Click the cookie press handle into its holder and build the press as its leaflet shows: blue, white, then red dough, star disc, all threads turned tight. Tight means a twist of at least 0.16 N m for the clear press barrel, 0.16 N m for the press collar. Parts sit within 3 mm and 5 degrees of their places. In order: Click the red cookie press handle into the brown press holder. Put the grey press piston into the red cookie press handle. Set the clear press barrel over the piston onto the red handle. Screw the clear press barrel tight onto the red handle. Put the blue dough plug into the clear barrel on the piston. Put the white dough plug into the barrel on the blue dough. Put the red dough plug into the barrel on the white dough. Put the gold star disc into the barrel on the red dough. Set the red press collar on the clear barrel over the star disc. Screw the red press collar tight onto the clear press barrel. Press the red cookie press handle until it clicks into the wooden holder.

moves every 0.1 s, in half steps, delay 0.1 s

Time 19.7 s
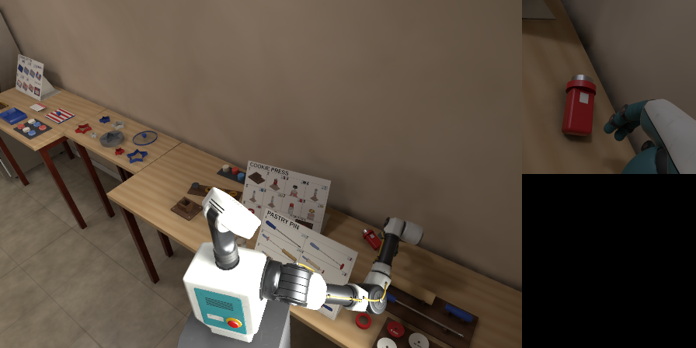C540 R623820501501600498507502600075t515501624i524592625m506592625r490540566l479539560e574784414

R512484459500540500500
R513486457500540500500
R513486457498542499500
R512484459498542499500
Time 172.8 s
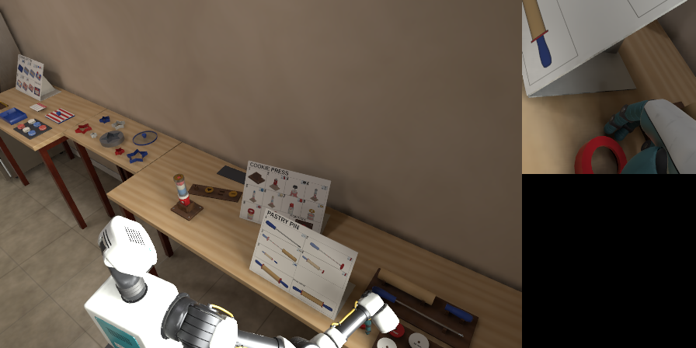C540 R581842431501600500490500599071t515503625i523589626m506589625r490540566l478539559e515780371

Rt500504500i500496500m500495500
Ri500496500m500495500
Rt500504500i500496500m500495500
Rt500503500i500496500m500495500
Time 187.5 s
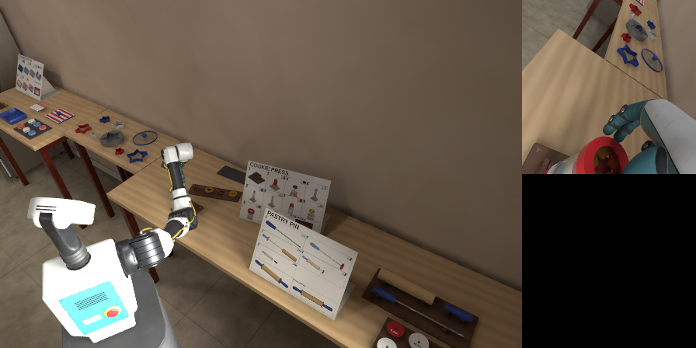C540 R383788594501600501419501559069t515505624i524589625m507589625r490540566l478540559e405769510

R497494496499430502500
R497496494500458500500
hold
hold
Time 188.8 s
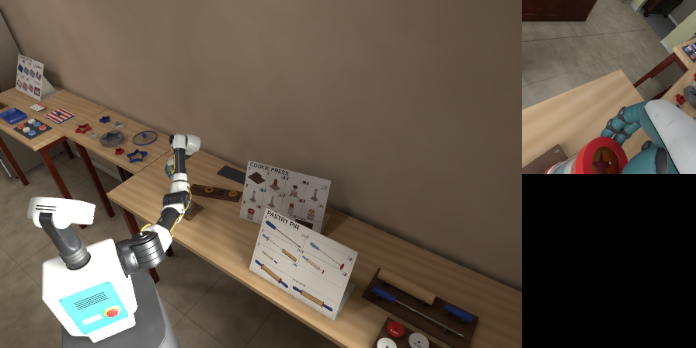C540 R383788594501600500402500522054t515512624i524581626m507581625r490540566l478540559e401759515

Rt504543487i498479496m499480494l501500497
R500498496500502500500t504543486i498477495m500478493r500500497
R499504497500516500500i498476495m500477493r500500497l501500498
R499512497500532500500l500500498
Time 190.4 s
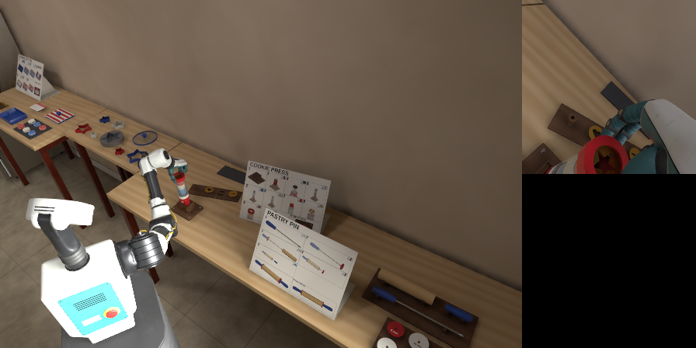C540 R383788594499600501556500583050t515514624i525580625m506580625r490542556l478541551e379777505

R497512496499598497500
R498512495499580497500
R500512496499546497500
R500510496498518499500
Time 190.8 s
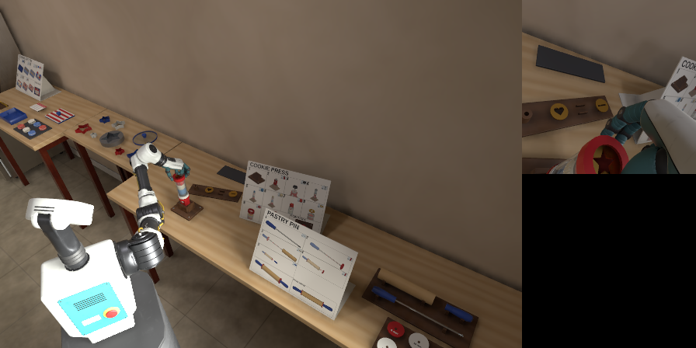C540 R383788594500600501594500534050t515514624i525580625m506580625r490542556l478541551e372765509

hold
hold
hold
R498502495t502523496i498488499m500489498
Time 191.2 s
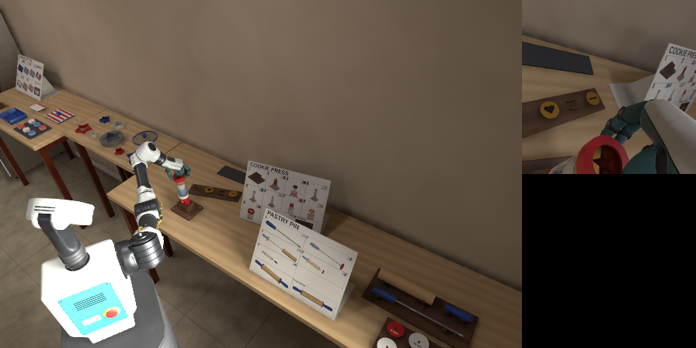C540 R383788594500600501595500531050t515514624i525580625m506580625r490542556l478541551e372764510

R498496495t500499500i500499500m500499500
R497494496t500498500i500502500m500502500
R499496497501496498500t500497500i500504500m500504500
R498496495500474500500t500490500i500511500m500511500r500499502l500499501
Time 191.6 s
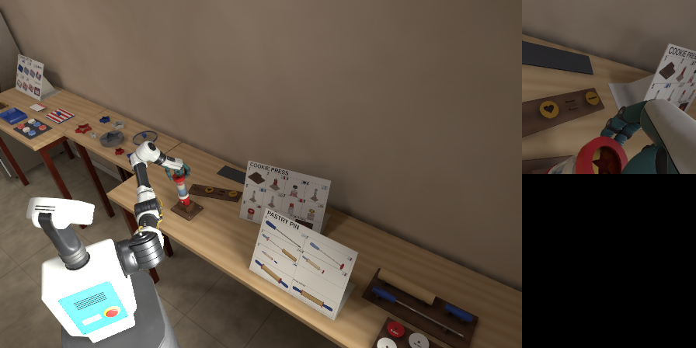C540 R383788594500600500595500532056t515511624i525582625m506582625r490542556l478541551e372764510

R498496495500448500500t500490500i499510500m500511500r500497503l501497503
R500494496500424500500t500494500i499504500m500505500r500499506l501498505
R499496497500408500500t500500499m500499500r500499504
R499496497501400498500t500502500r500500503
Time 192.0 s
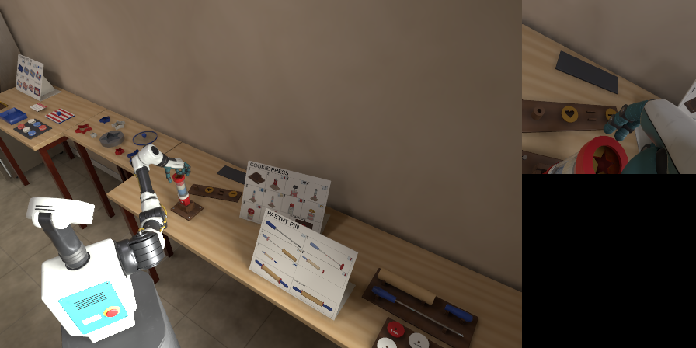C540 R383788594500600500569500572072t515503624i524590626m506591625r490540561l479539555e378776505

R499496497501400498500t500502500i500499500r500500502l500500502
R499496497500400500500r500500502
R496496498499400502500r500500502l500500502
R496496498499400502500r500500502
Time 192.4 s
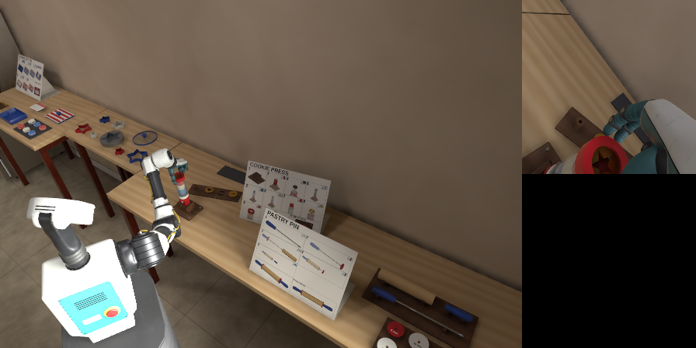C540 R383788594501600500505500600069t515505624i524589626m506589625r490540564l478539557e392782503

R497496496500398500500r500500502l500500502
R500494496500398500500r500500502
R499494497499398502500
R499494497498400504500
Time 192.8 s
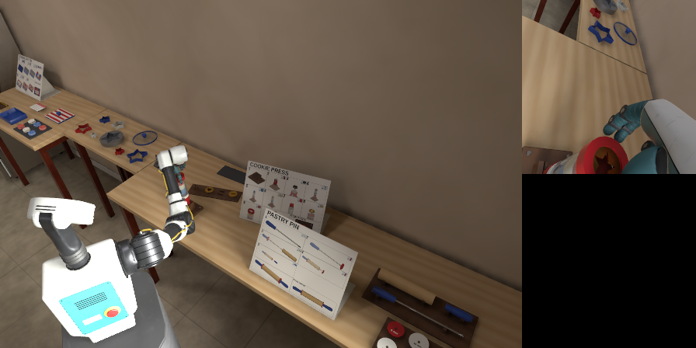C540 R383788594502600500438501578069t515505624i524589626m506589625r490540566l478539559e404777506

R497496496498402504500
R498496495499414502500
R497494496499430502500
R498494495500458500500
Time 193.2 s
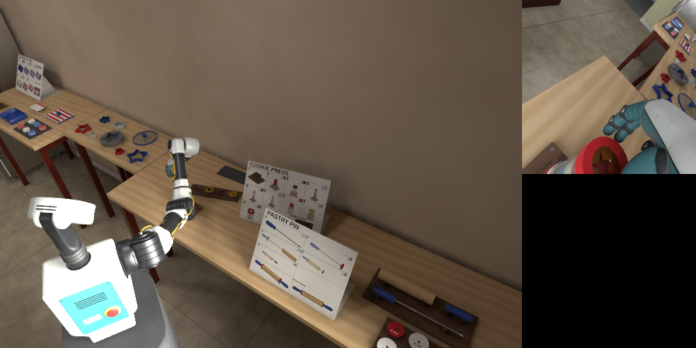C540 R383788594500600500404500528069t515505624i524589626m506589625r490540566l478539559e402761514

R498494495
hold
Rt500505500i500496500m500495500
hold
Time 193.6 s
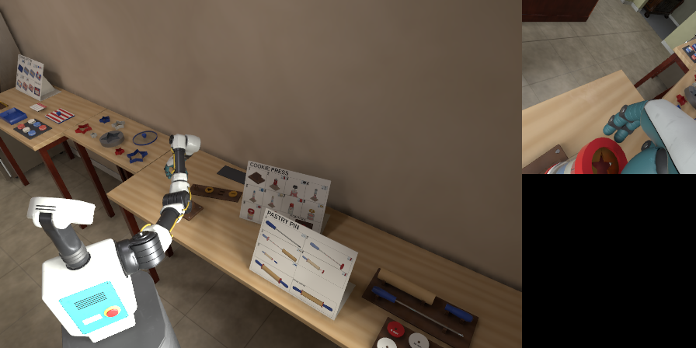C540 R383788594501600500402500521068t515505624i524588626m506588625r490540566l478539559e401759515

Rt500505500i500496500m500495500
Rt500505500i500496500m500495500
Rt499505500i500495500m501495500
Rm501495500
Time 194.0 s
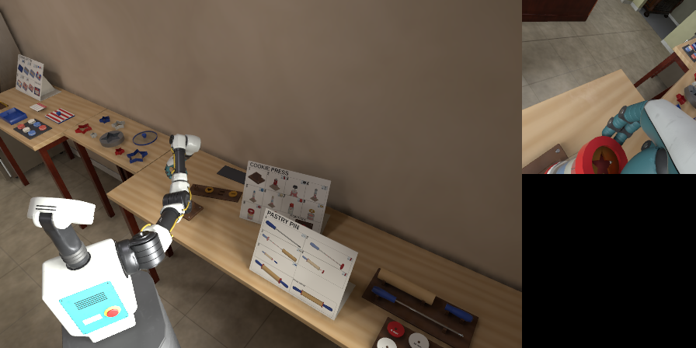C540 R383788594501600500402501522056t515511624i524582626m506582625r490540566l478539559e401759515

Rt500499500i500495500m501500500
Rt500507500i500497500m500497500
Rt501524497i499490499m499489498r500500498l501500498
Rt503540490i498483497m499482495r500500497
R498498495500502500500t504543487i498479496m499479493l501501497
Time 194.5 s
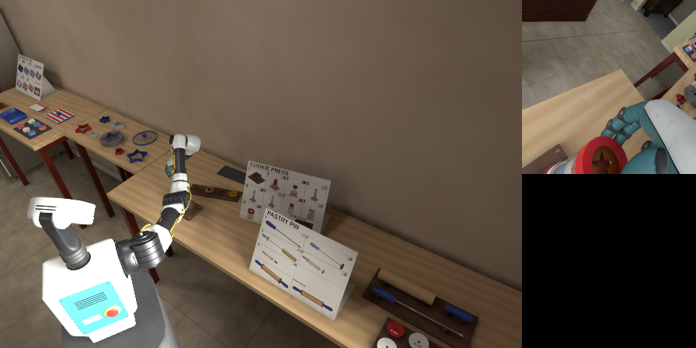C540 R383788594501600500402501522052t515513624i524580626m506580625r490540565l479539558e401759515

R500506496500516500500t504543486i498477495m500477493r500500497
R499512497502532501500r500500497l501500498
R500512496500550500500r500500497l500500498
R500512496500566500500r500500497l500500498
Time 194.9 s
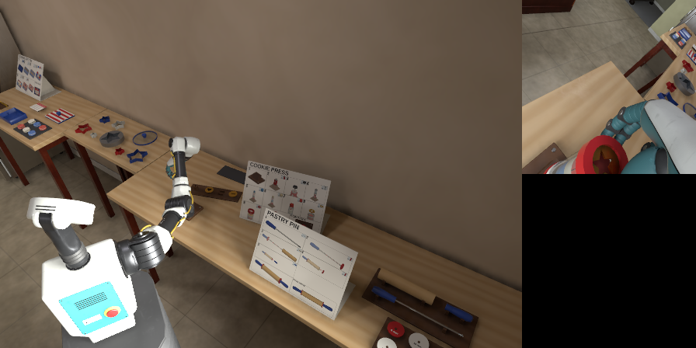C540 R383788594500600501409500541051t514514624i524579625m507580625r490540561l479540555e404766512

R499512497500586500500
R499512497499602502500r500501497l500501498
R497512496497610501500
R497512496498612499500
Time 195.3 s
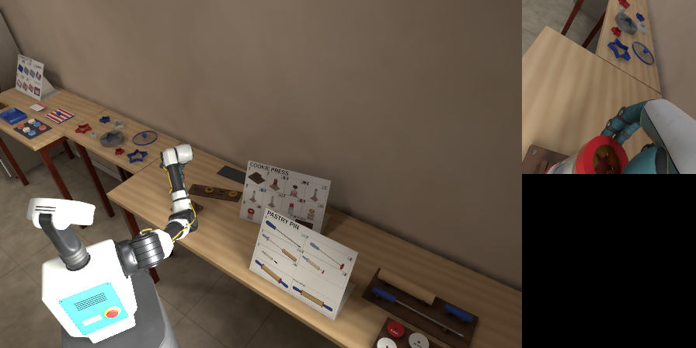C540 R383788594500600501454499589051t514514624i524579625m507580625r490541558l479541553e403779505

R496512498498612499500t506543486r500501498l500501498
R499512497498612499500
R499512497498614499500
R499512497498614499500r499502499
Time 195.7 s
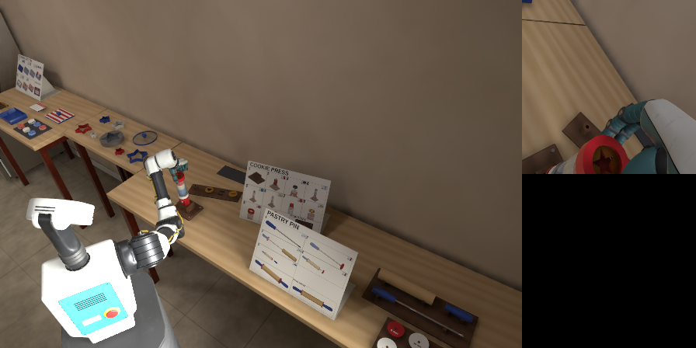C540 R383789594499600501530499596050t515514624i524579625m507579625r490541556l478542551e387782503

R497512496498612499500
R497512496498610499500
R497510496496596498500
R498510495496578498500
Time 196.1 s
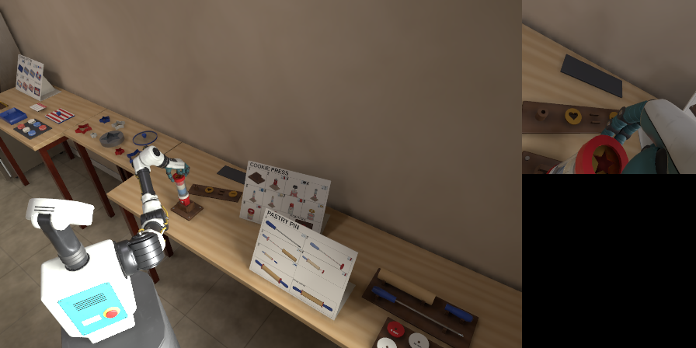C540 R383789594499600501587500550051t515514624i524579625m507579625r490543556l478542551e374770507

R498510495498546499500
R498510495498518499500
hold
hold
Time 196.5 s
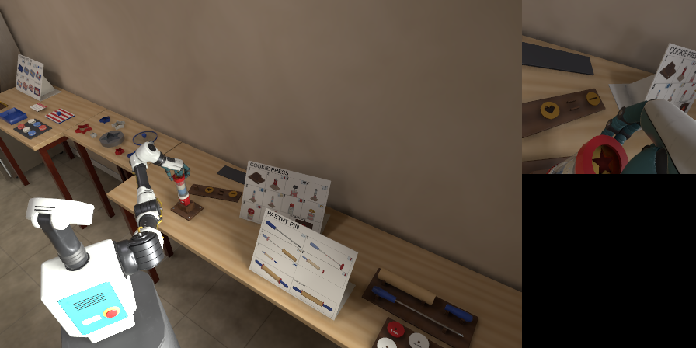C540 R383789594500600501595499531051t515514624i524579625m507579625r490543556l478542551e372764510

hold
R497502496t503523496i498488499m499489498
R497494496t499500500i500499500m500499500
R497494496t500498500i500502500m500502500
R497494496500496500500t500497500i500504500m501504500
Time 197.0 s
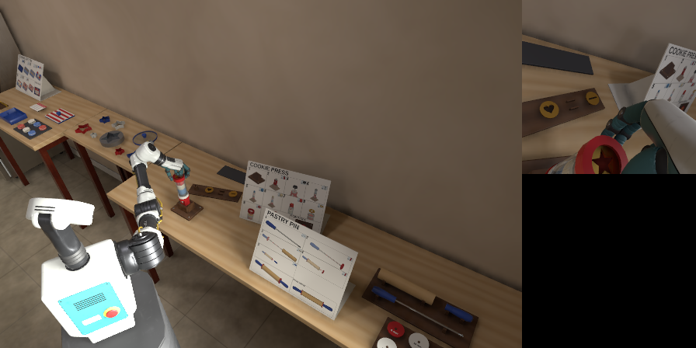C540 R383788594500600500595500531053t515511624i524580626m506580625r490543556l478542551e372764510

R498494495500474500500t500490499i500511500m500511500r500499502l500499501
R498494495500448500500i500511500m500512500r501497503l501497503
R500496496500424500500t500495500i500504500m499506500r500499505l501498505
R499496497500408500500t500501501m500499500r500499503
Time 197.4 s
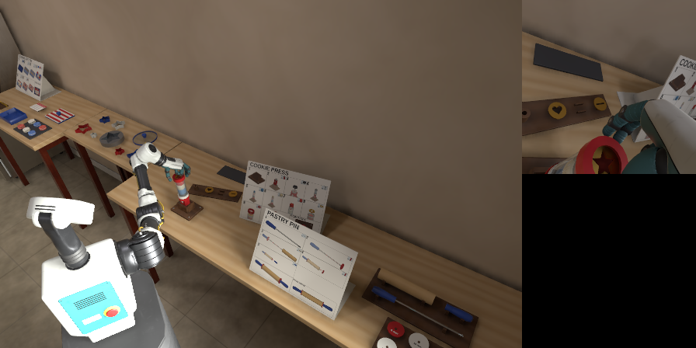C540 R383788594500600500584500554074t515502624i524591626m507591625r490541558l478540553e375773506

R501496498500402500500m500497500r500501505l500500502
R499496497500400500500r500499505l500501503
R499496497500400500500r500499505
R496496498502400501500l500500503
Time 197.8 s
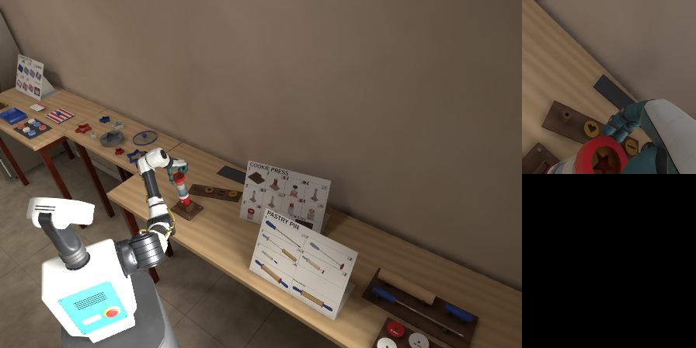C540 R383788594501600500531500595069t514504625i524589626m507589625r490541564l478540557e388782503

R496496498502398501500
R497496496500398500500
R500496496499400502500
R499496497499400502500
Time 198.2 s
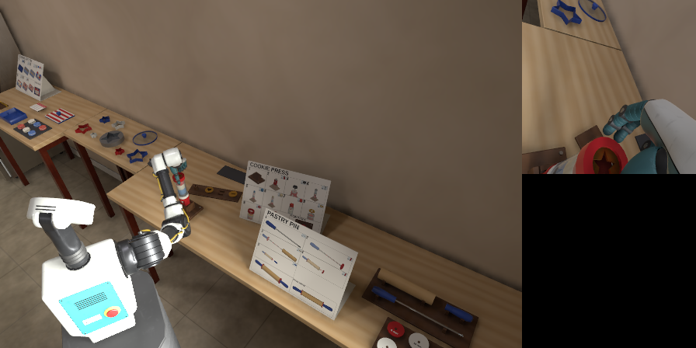C540 R383788594501600501461500592069t514504625i524589626m507589625r490540566l478539559e402779505

R499496497499398502500
R497494496499400502500
R498494495499414502500
R498494495499430502500
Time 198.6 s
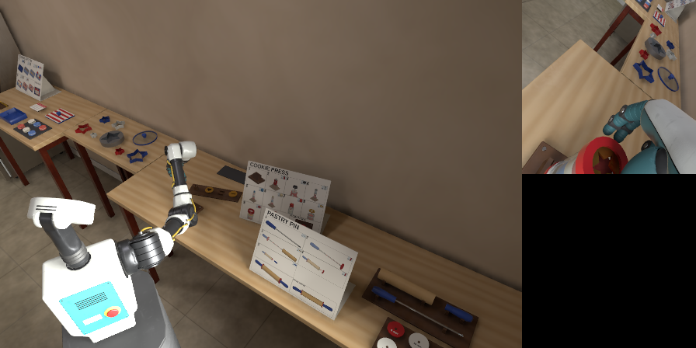C540 R383788594501600501411500545069t514504625i524589626m507589625r490540566l478539559e404766512

R498496495500458500500
hold
hold
Rt501503500i500496500m500495500
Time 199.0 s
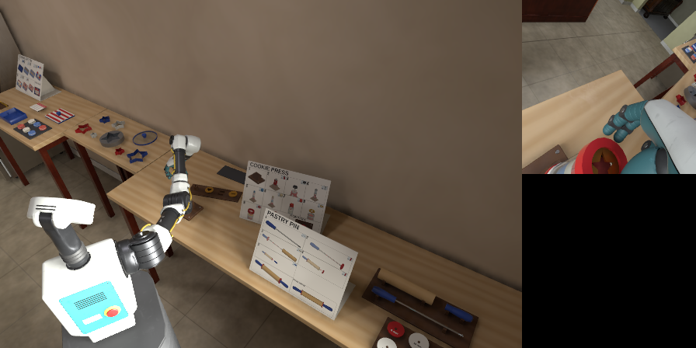C540 R383788594500600501402500521069t514504625i524589626m507589625r490540566l478539559e402759515

hold
Rt500503500i500496500m500495500
Rt500503500i500496500m500495500
Rt500504500i500495500m500495500
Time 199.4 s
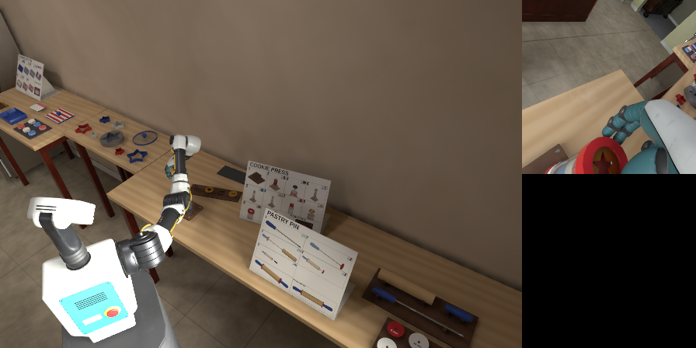C540 R383788594500600501402500522062t515507625i524585626m507584625r490540566l478539559e402759515

Rm500495500
Rt500503500i500495500m500495500
Rt500499500i500495500m499500500
Ri500495500m500501500
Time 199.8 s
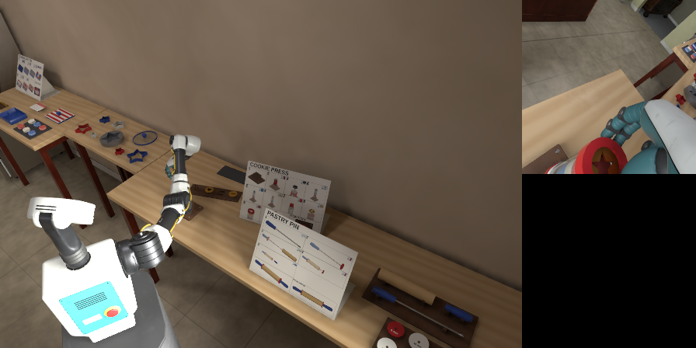C540 R383788594500600501402500522055t515509625i524579626m507579626r490540566l478539559e402759515

Rt500507499i499497499m500496499
Rt501525497i499490498m500488497r500500498l501500498
Rt503540490i498483496m499481494r500500497
R500496496500502500500t504543488i498479495m499479493l501501497
R499504497500516500500t504544487i498477495m499477493r500500497
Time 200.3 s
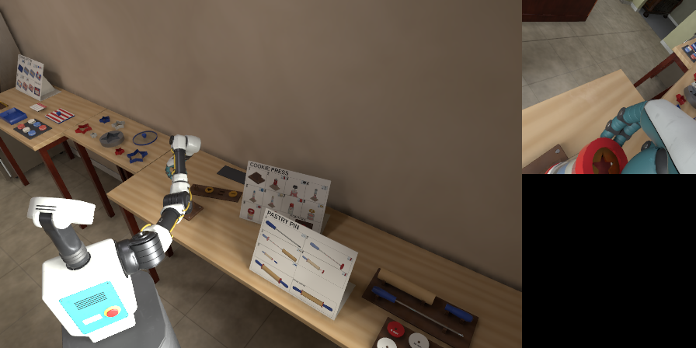C540 R383788594500600500402500522051t515512624i524578625m506578625r490540564l479539557e402759515

R499510497500532500500r500500497l500500498
R500512496500550500500r500500497l500500498
R500512496500566500500i497477495m500477493r500500497l500500498
R499512497498586499500
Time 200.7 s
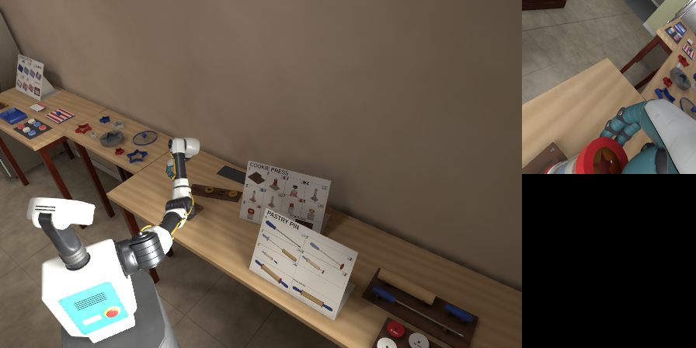C540 R383789594500600501411500546050t515512624i525577625m505578625r490540561l479540555e405770510

R499512497497602501500r500501497l500501498
R497512496499610502500
R499512497500612500500
R497512496498612499500r500501498l500501498
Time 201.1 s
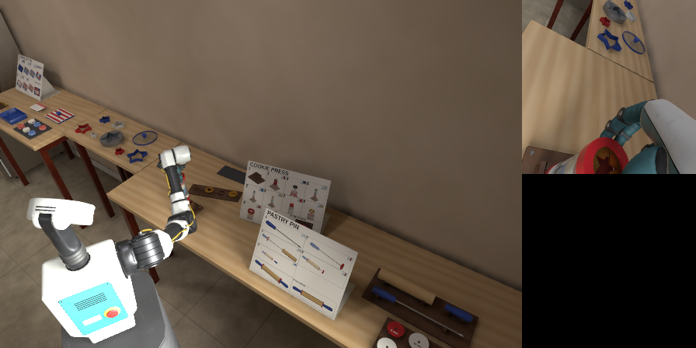C540 R383789594500600501463499593050t515512624i524577625m506578625r490541558l478541552e400782503

R497512496498612499500
R497512496498612499500
R499512497498612499500r499502499
R497512496498614499500
